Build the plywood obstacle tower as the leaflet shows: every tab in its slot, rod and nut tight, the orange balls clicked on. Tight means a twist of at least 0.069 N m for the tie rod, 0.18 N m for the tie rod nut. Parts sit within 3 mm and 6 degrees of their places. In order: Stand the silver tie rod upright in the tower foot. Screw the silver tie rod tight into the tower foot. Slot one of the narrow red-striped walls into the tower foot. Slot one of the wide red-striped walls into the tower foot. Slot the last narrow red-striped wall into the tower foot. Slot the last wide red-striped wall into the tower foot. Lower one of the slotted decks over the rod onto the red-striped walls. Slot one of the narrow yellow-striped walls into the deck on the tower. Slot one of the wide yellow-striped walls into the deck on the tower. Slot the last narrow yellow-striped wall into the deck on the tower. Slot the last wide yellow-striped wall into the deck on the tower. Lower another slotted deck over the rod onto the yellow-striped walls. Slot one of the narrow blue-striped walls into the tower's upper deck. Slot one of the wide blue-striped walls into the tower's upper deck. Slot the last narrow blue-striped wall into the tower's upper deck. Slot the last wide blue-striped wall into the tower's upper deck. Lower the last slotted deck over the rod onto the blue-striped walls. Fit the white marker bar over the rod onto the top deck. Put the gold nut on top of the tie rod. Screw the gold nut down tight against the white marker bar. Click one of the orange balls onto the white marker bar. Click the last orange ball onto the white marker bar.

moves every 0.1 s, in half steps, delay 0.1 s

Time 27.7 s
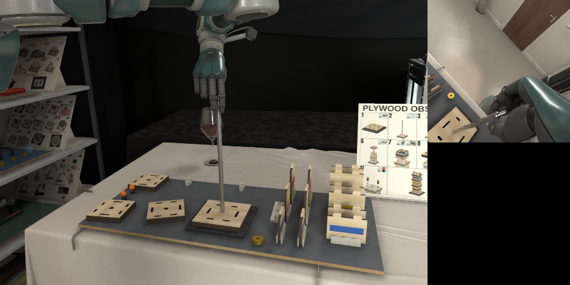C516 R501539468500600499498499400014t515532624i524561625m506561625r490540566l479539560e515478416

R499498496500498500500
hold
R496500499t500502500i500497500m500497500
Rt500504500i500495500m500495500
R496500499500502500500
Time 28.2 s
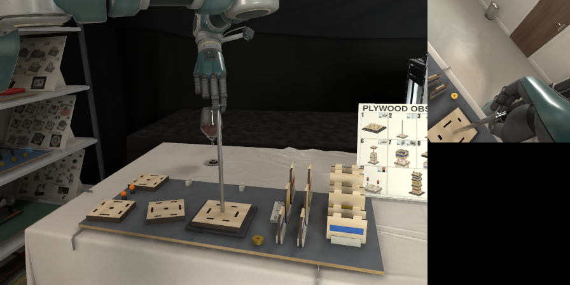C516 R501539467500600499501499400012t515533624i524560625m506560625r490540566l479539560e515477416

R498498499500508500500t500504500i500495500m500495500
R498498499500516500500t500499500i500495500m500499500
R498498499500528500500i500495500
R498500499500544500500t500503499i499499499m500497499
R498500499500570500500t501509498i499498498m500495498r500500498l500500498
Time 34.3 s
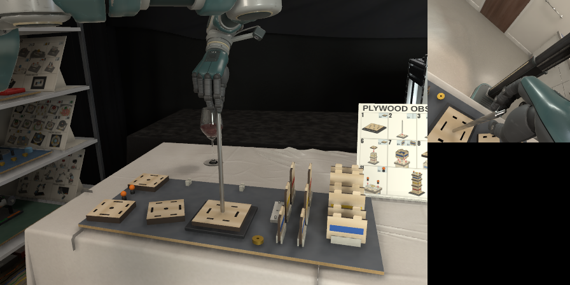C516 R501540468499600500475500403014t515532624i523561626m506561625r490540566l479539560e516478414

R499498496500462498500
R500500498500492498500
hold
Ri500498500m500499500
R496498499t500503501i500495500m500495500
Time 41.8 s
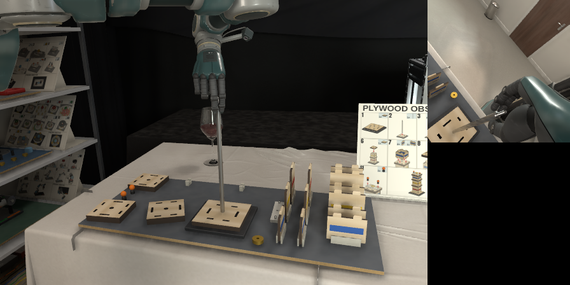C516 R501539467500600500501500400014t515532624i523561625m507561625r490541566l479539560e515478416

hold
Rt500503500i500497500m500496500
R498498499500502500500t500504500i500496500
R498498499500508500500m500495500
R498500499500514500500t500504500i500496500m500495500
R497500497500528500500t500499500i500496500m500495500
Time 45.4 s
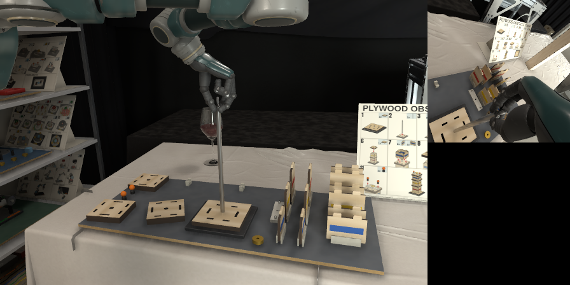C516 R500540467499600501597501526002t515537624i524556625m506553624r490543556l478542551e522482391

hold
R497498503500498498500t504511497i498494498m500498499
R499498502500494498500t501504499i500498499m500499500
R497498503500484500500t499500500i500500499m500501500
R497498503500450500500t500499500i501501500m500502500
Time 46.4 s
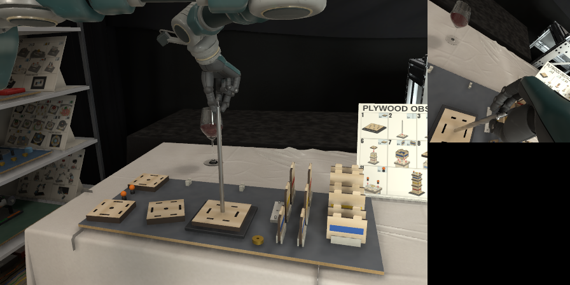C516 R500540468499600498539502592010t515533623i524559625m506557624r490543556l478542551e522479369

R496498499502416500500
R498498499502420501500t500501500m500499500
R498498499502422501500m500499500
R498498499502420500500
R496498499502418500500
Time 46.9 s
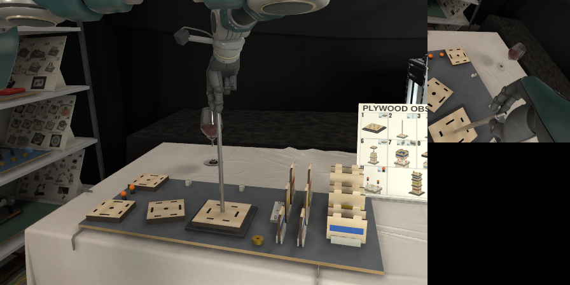C516 R500540467499600499475501597009t515534623i524559625m506556624r490543556l478542551e521479365

R496498501502418500500e507500539
R496500499500410500500
R496498499500398500500
R496500499500390500500
R496498499500388500500t499501500e498508597
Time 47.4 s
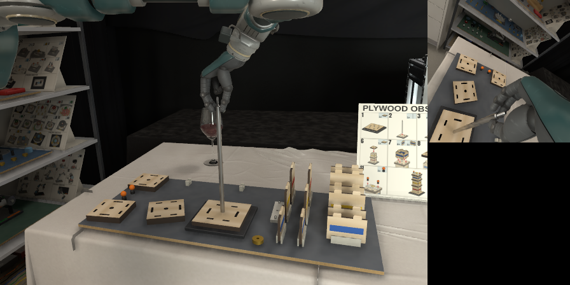C516 R501540467500600500412500548009t515534624i524559625m506556624r490543556l478542551e523480376

R495500497498388500500
R495498497498388500500
R495500497498388499500e481498595
R497498497500388498500
R499498496500388498500
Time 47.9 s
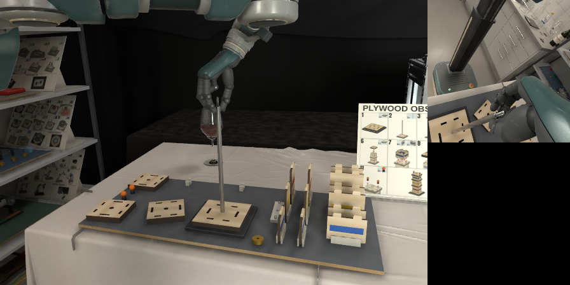C516 R500540468500600500412500453009t514534624i524559625m506556624r490543556l478542551e521482401

R497500497500388498500e478480565
R498500499499388496500
R498498499499388496500
R499500496497416497500t501499500i500501500m500503501r500498502l500499502
R500498498499458496500m500504501r500499504l500499503
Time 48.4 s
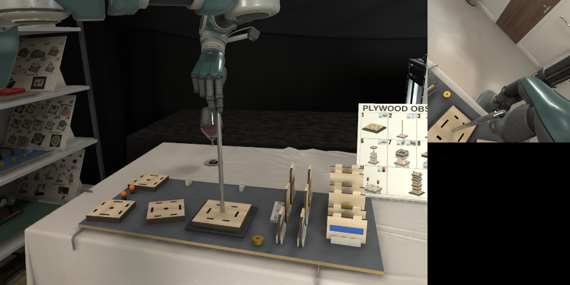C516 R500540468499600500491500400009t514534624i524559625m506556624r490543556l478542551e516478415

Ri500502500r500497505l501498506
Rt500499501m500503501r500499506l500499504
Rt500499501m500501501r500498505l501498505e499490504
R498498499500502500500t500504501i499497501m500496501r500500505
Rt500505500
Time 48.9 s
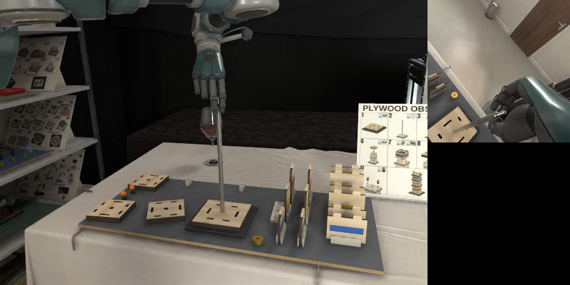C516 R501540468501600500501500400014t515532625i524561625m506561625r490540564l478539558e515477416

R497500497500506500500t500506500i500496501m500494500l500500501
R497500497500510500500t500502500i500494500m500494500
R497500497500522500500t500501499i500493499m500494499
R498500499500536500500t500504499i500497499m500499499
R498500499500560500500t501511497i499497499m500498498r500500499l500501499
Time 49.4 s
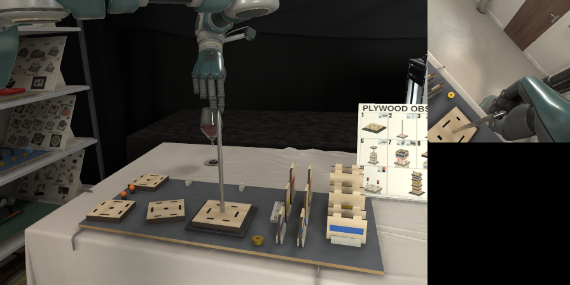C516 R501540467500600500489500401005t515535625i524555626m506554626r490540566l478539559e516477416

R496500499500584500500t502517495i499496498m500496497r500500497l501501497
R496500499500600500500i498494498m500494497
R495498497500606500500t503516495i498493497m500493497r500500497
R495498497500608500500r500500497l501500498
R495498497500608500500l500500498
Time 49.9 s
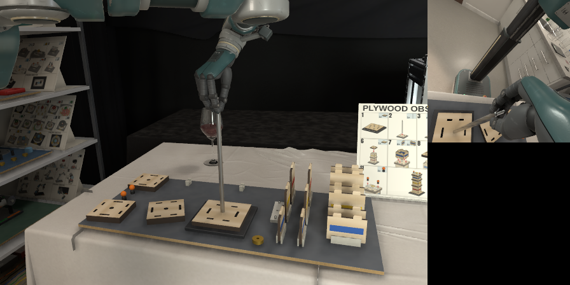C516 R501540468501600499420500439002t514537625i524555626m506554625r490540563l479540556e519480408

R495498497500606500500t503516494i498493497m499494497r500500497l500500498
R493498497502606500500r500500497l500500498
R493498497502606500500
R493498497502606500500t504516494m500495497r500501497l500501498
R494498499502606500500t503516495m500494497l500501498
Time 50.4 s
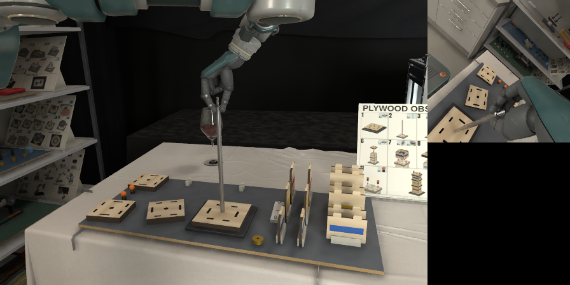C516 R501540467501600498408501539002t514537624i524555625m506553625r490540558l479540553e523481381

R494498499502604500500
R494498499502596501500
R492498500502586501500r500502499l500501499
R492498502502578500500
R492498502500576500500
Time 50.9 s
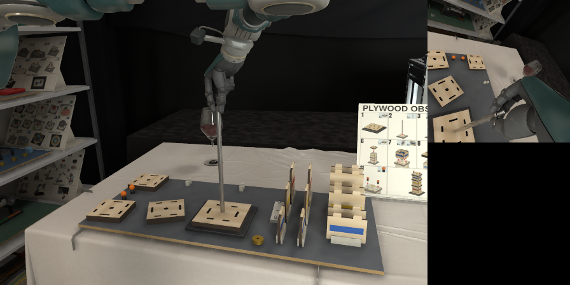C516 R501540467499600499461501592002t514537625i524555625m506553625r490542556l478541551e522479367

R492500500500576500500
R492500502501576498500
R494498501501580498500
R494498501500584498500
R494500501500592498500
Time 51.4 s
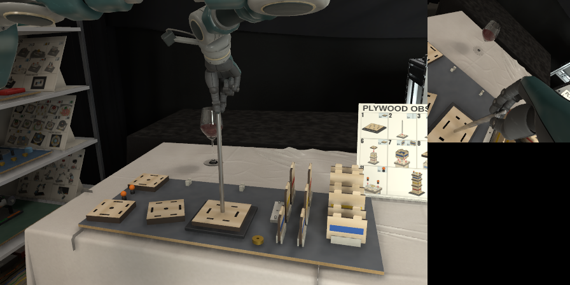C516 R501540467499600499530501596002t514538625i524555625m506553625r490542556l478542551e522479365

R494500501500600498500
R496500501501604498500e506490595
R497500503500606498500
R497498503500584498500
R496498501500544498500
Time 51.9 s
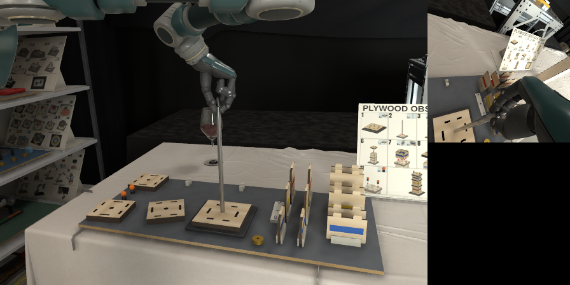C516 R500540467498600500593501537002t514538625i524555625m506553625r490542556l478542551e523479386

hold
Re499456513
Re498456511
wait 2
R498498500500494498500t501508498i499496499m500497499
R499498502500482498500t501500500i500499500m500499500
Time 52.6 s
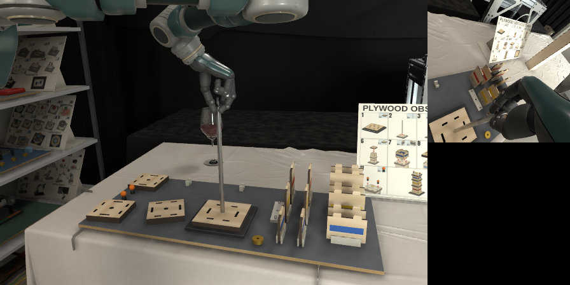C516 R500540467499600500597501526002t514538625i524555625m506553625r490542556l478542551e522480392

R497498503500446500500t500499500i500501500m500501500
R496498501500410502500t500499500i500502500m500502500
R496498499502390500500t500499500i500503500m500504500
R494498499502390500500t500498499i500504500m500504500
R494498501502400500500t501496499i500505500m500507500r500500503l500499503
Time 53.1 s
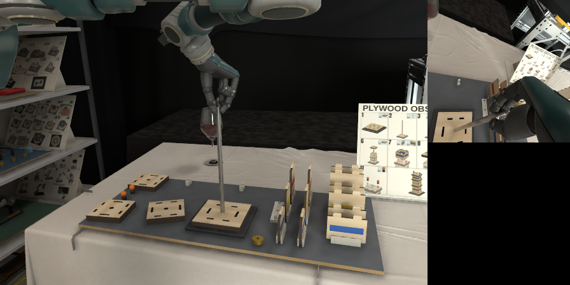C516 R501540467499600499569502573006t514535625i524557626m506555625r490542556l478542551e523479376

R496498501502410501500t501497499i500503500m501506500r500499504
R498498499502416501500r500497504l501498506
R498498499502420501500t501500500m500501500r500498505
R498498499502422500500m500499500r500500504l500500503
R498498499502422500500r500500504l500500502
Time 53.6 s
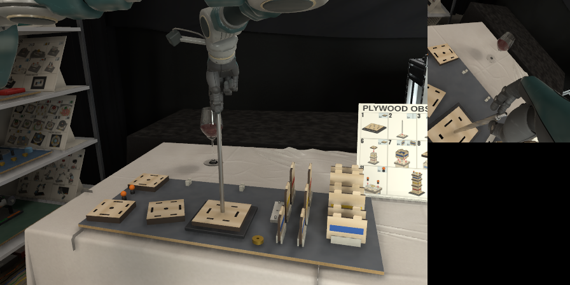C516 R500540468499600499494501600015t514531624i524561625m506562625r490540561l479539556e522478365

R496498499502420500500l500500502
R496498499500418500500r500500502e508500541
R496498499500408500500
R496498499500396500500
R496500499500390502500e503506590
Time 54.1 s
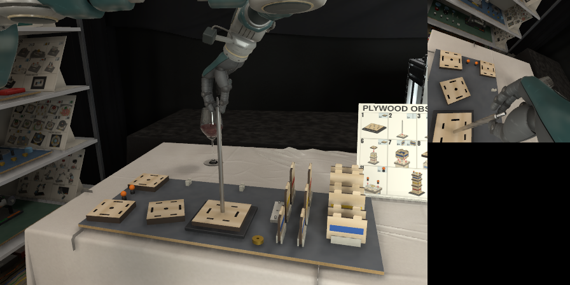C516 R500540467500600499429501570014t515532624i524561626m506561625r490540565l479539559e523478373

R496500499500388500500
R498498499500388500500
R497500497498388499500
R497500497498388499500e481498593
R497498497500388498500
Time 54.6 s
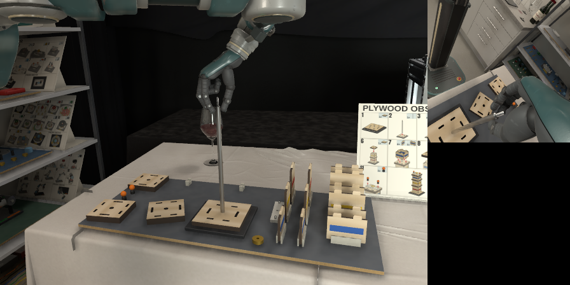C516 R500540468500600500402500479014t515532624i524561625m506561625r490540566l479540559e521481397

R497498497500388498500
R497500497499388496500e478484565
R498500499499388496500
R500498498499390496500
R500500498498420499500
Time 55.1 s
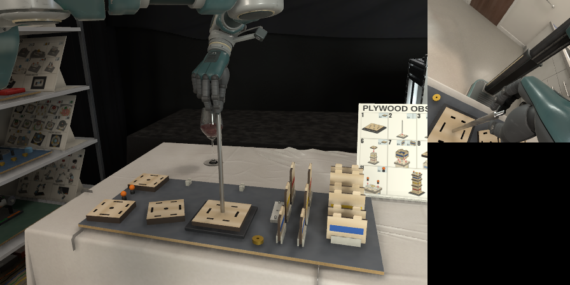C516 R500540468500600501465501406014t515532624i524561626m506561625r490540566l479540559e516478414

R500498498498462499500
hold
hold
hold
hold
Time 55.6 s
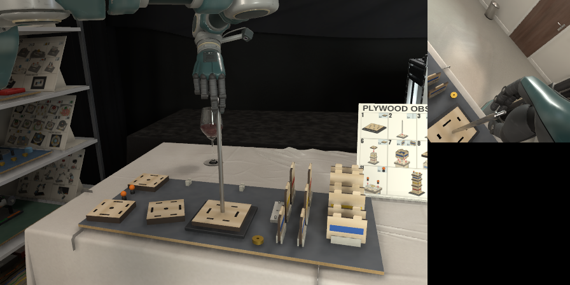C516 R501540467500600500501500400014t515532624i524561625m506561625r490540566l479540559e515477416

R496500499502502500500t500504500i500496500m500497500e500492502
R496500499502504500500t500505500i500495500m500495500
R498498499500508500500i500494500
R497498497500514500500t500504500i500494500m500495500
R498498499500528500500t500499500i499499500m500495500
R498500499500544500500i499500499m500495500
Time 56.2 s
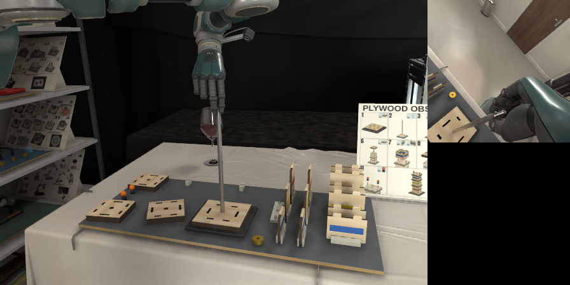C516 R500540467500600500495500400006t515535625i524556626m506556625r490540566l479540559e515476416

R498500499500570500500t500504499i499496499m500500499
R498500499500592498500t501510497i499493498m500499498r500500499l500500499
R498498499500604500500t502514496i499491498m499497498r500500497l501500497
R496500499500606500500t503514496m499495498
R495498497502606500500t504515496i498492497r500500497
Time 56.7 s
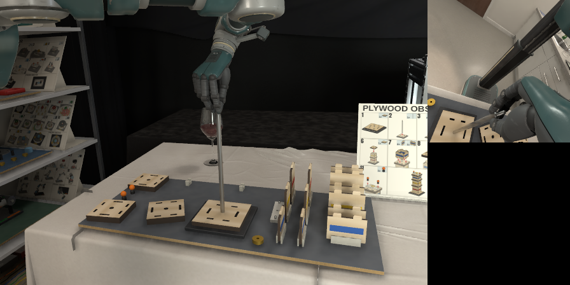C516 R500540468501600499435500424003t513536624i524554626m506554625r491540565l479540558e518479410

R495498497502606500500t505514495i497491496m500496498r499500497l500500498
R495498497502606500500l500500498
R493498497500606500500t506514495r500500497l500500498
R494498499500606502500m500498499r500501497l500501498
R494498499502606500500
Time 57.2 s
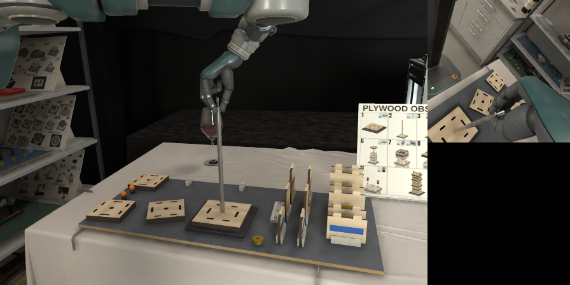C516 R501540467501600498401501510000t512537624i524554626m506551624r490540560l479540554e523481389

R493498497502604500500t507515495r500501498l500501498
R493498497502600500500
R494498499502592500500r500501498l500501498
R492498500502582500500
R492498500502576500500
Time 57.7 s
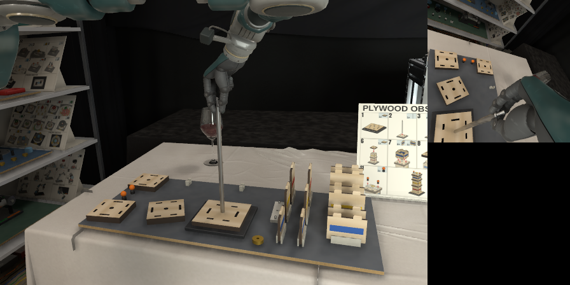C516 R501540467499600498454501589000t513537624i524554626m506552624r490542557l478541551e522479367

R492498500501574498500t507515495r499501499
R492500500500574498500
R492500500500576498500
R492498502500582498500
R492498502501588498500
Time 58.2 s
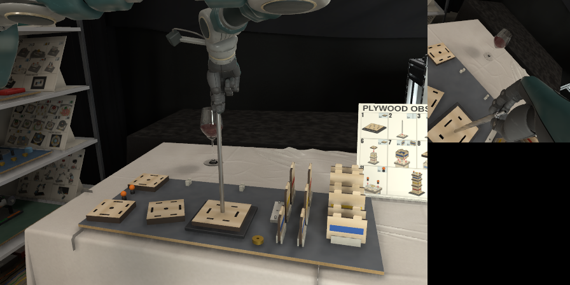C516 R501540467498600499521502598000t513538624i524554626m506552624r490543556l478542551e522479366

R494498501501594498500e509494566
R494498501500600498500t508515495i497490496
R495498503500606498500
R495498503499602496500
R496498501499568496500
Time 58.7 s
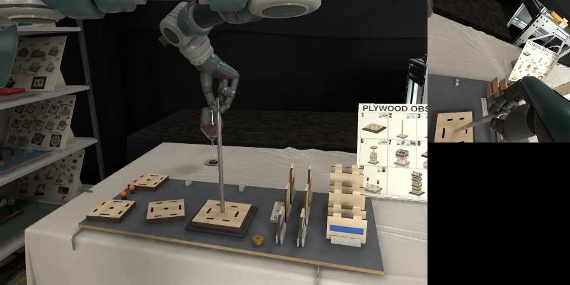C516 R501540467498600501584502554000t513538624i524554626m506552624r489543556l478542551e523479382

Re495462538
R496498501
hold
Rt507512496i498491497m500499499
R497498503500494498500t503505499i499497499m500499500
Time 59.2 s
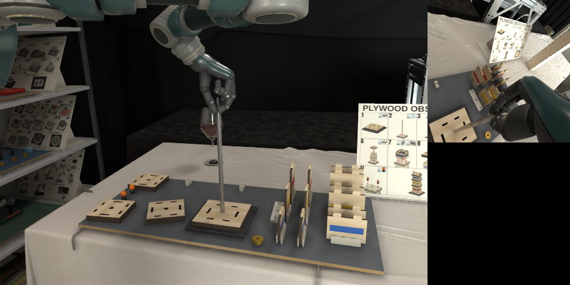C516 R501540467499600501597501526000t513538624i524554626m506552624r489543556l478542551e522481391

R497498503500484500500t500499500i500501500m500501500
R497498503500450500500t500499500
R497498503500412500500t500498500i500502500m500503500
R494498501500392500500t501498500i500502500m500504501
R494498501502388500500t501496500i500506500m500508501r500500501l500500501
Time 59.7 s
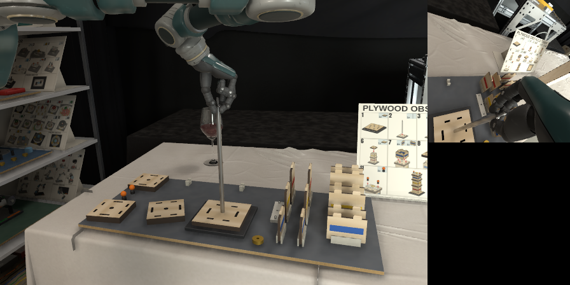C516 R501540467498600499583502556004t512535624i524556626m505552623r489543556l478542551e523480382

R494498499502398500500t502496500m501508501r500500503l500498504
R496498499502410500500t502498500m501507501r500499504l500499503
R496498499502416500500t502500500i499501500m501503501r500498507l501498505
R498498499502420500500t501501500r500499504l501500503
R500498498502422501500m500499500r500501504l500500503
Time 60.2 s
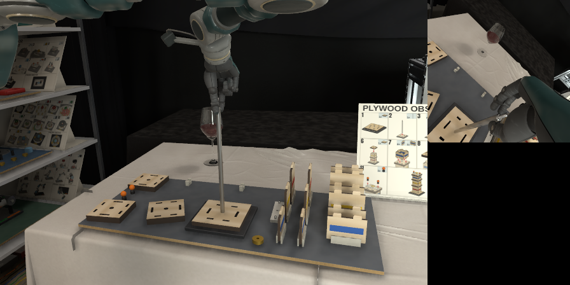C516 R500540468499600498509502600016t514531624i524562626m506562625r490541560l478540555e522478366

R498498499500422502500r500500502l500500502
R496498499500420500500r500499503
R494498499502418500500l501500501e507500539
R496500499500410500500l501500501
R498498499500398500500
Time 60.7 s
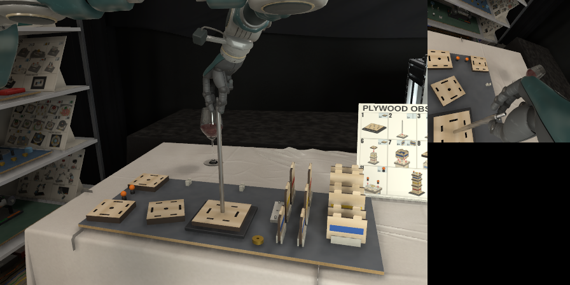C516 R500540468500600499443501582015t515532624i523561626m506562625r490540565l478540558e522478370

R496500499500390502500e503510590
R496498499500388502500l500499501
R495498497500388500500
R495498497500388498500e486502598
R497500497500388498500
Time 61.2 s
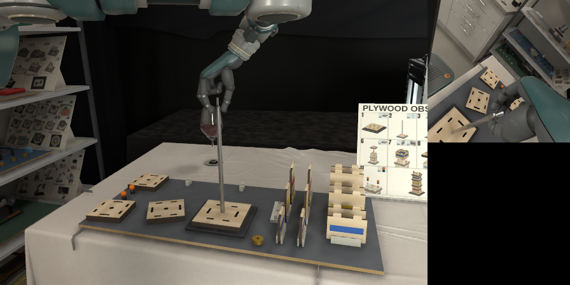C516 R500540468500600500400500491015t515532624i523561626m506562625r490540566l478539560e522480396

R499498496499388496500
R499500496497388497500e477498575
R497498497497388497500e477480569
R498498499500388498500e480464556
R498498499500388498500e480452544
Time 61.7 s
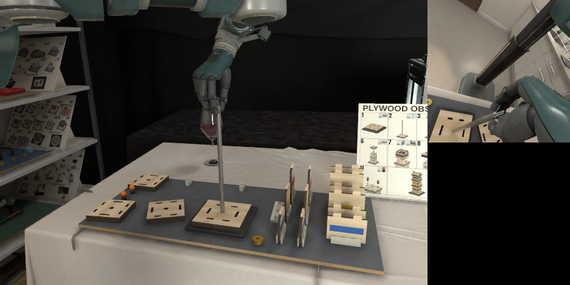C516 R500540468500600500445500416015t515532624i523561626m506562625r490540566l478539560e517479411

R500498498500416498500e486454528
R499500496499460496500
R500500498500490498500
R498500499
Rt500501500i500498500
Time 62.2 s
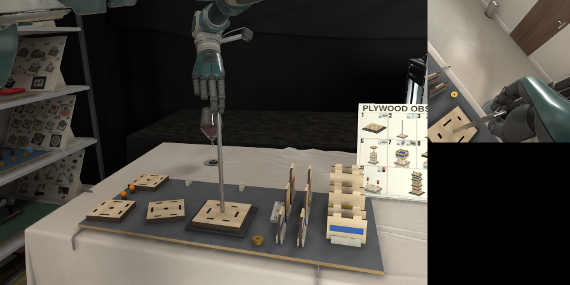C516 R501540467500600500500500400015t515532624i523561626m506562625r490540566l478539560e515471417

Rt500505500i500494500m500495500
Ri500494500
R498498499500506500500t500505500i500493499m500495500
R498500499500510500500t500500499i500498499m500495500
R498500499500522498500m500495500
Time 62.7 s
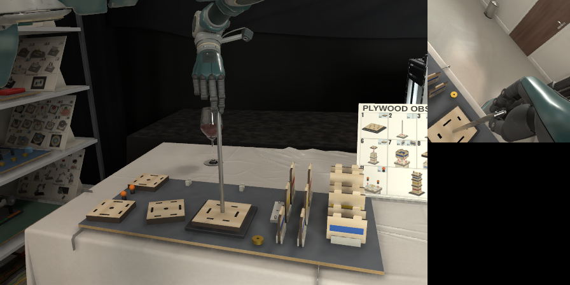C516 R500540467500600500499500400007t515535625i524557626m506557625r490540566l478539560e515471417

R498500499500536498500m500495500
R496498499500560500500t501506499i499496499m500499499e505506488
R498498499500586500500t501511498i499494499m499498498r500500497l501501498
R498498499500602500500t501513497i499493498m499498497
R497500497500606500500t502510497l501501497e520510446
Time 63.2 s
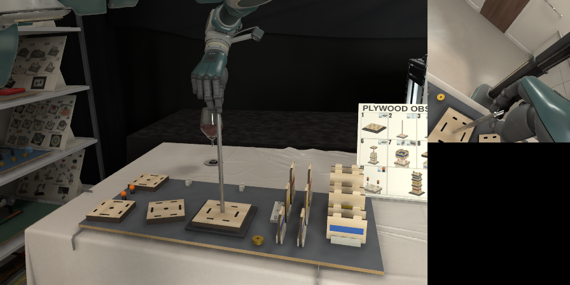C516 R500540468501600500457500410004t514536624i524556626m506554625r490540565l478539559e516472414

R495500497502606500500t503511497i498492497m500497499r500500497l501500497
R495498497502604500500t504512496e521502425
R495498497500606502500t504514496i498492497m500497499r500500497l500500498
R493500497500606502500t504514495r500501497l500500498
R493500497502606500500l500500498e511502407
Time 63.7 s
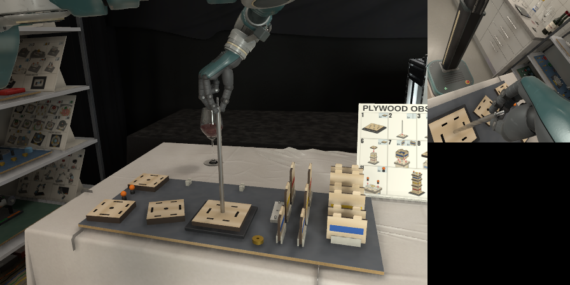C516 R501540468501600499401501483001t513537624i524555626m506552624r490540561l479540555e521474397

R493498497502606500500m500498499r500501497l500501498
R493498497502604500500
R493500497500600500500
R492500500500592500500t505514496i497492497r500501498l500501498
R492498500502584500500
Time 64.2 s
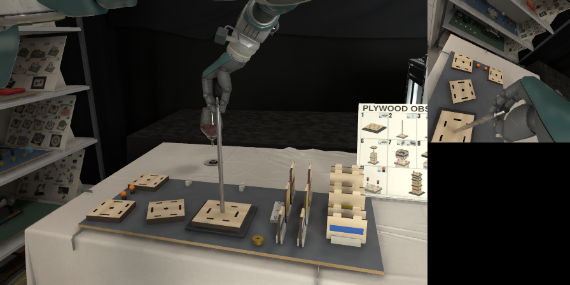C516 R501540467500600498429501570001t513537624i524555625m506552624r490541557l478541553e523475374

R492498500502578500500
R492500500501574498500t506514495m500499499r500502499
R492500500500572498500
R492500500500572498500
R492500500501578498500
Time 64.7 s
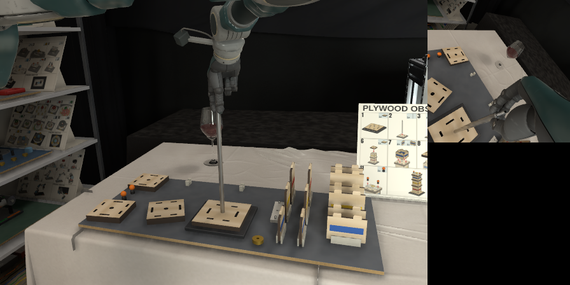C516 R501540467499600498492502600001t513537624i523555626m506552624r490543555l478542551e522476365

R492500502501584498500e505492532
R492500502500590498500e506488552
R492500502500596498500e506486577
R494500501500602498500e504488594
R494500501500606498500
